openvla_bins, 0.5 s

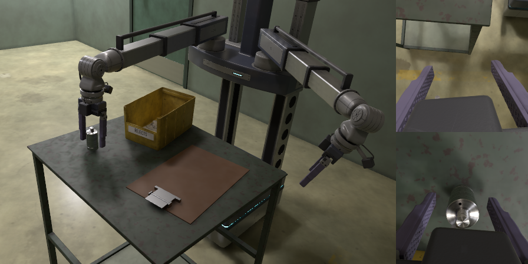R -340 25 1131, -12 90 41, -88 -29 37, 70. L 325 127 1023, -42 67 61, 55 -35 76, 78. Camera 623, 9 -88 -47

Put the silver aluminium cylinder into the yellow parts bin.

127 129 126 127 126 128 95 128 128 128 128 128 128 249
